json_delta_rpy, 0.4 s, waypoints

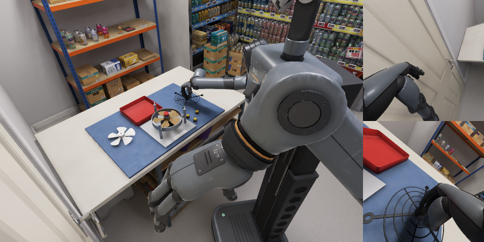R 304 -677 74, 1 1 -100, 57 -82 0, 25, tips 16 26 124, 25 68 125, 6 68 124, -13 42 57. L 429 415 615, 0 0 -100, -100 0 0, 96, tips 17 13 122, 29 -106 123, 6 -107 125, -18 -107 121. Base. Camera 459 601 946, -6 -76 -65, -99 12 -5

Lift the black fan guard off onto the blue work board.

{"right": {"position": {"x": 0.5, "y": 1.0, "z": -34.2}, "rotation": {"roll": -0.2, "pitch": 0.0, "yaw": 0.2}, "grip": 0.12, "thumb": {"thumb_x": 0.5, "thumb_y": 2.0, "thumb_z": -0.5}, "index": {"index_x": 0.0, "index_y": -0.9, "index_z": -0.5}, "middle": {"middle_x": 0.0, "middle_y": -0.5, "middle_z": -0.5}, "ring": {"ring_x": 0.1, "ring_y": 0.5, "ring_z": 0.0}}, "left": {"position": {"x": 0.0, "y": 0.6, "z": -0.3}}}
